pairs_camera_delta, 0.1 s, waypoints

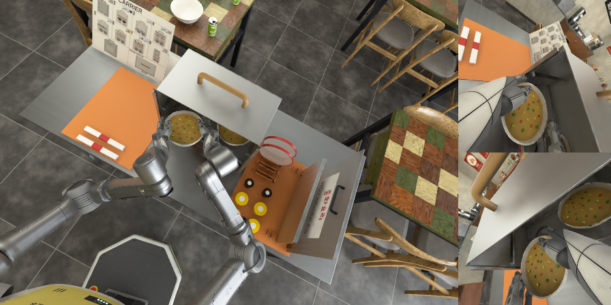R -162 -93 861, -92 -30 26, 37 -44 82, 39, tips 30 105 101, 29 155 105, 5 164 111, -19 156 105. L -167 -92 860, 71 -40 58, 71 38 -60, 40, tips 30 -104 101, 29 -154 105, 5 -166 110, -19 -157 104. Base. Camera 1077, 17 -33 -93

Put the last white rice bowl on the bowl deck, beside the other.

R: position x=+8 y=-31 z=+23 rotation rx=+0.3 ry=-1.1 rz=+0.2 grip=-1 index index_x=-1 index_y=+0 index_z=+0 middle middle_x=-1 middle_y=-4 middle_z=+4 ring ring_x=+3 ring_y=-6 ring_z=+6 | L: position x=+18 y=-31 z=+25 rotation rx=+0.1 ry=+1.0 rz=+0.3 grip=-2 thumb thumb_x=+0 thumb_y=+0 thumb_z=+0 index index_x=+0 index_y=-1 index_z=-1 middle middle_x=-2 middle_y=+6 middle_z=+7 ring ring_x=+2 ring_y=+5 ring_z=+6 | base forward=+0 left=-1 turn_left=+0.0
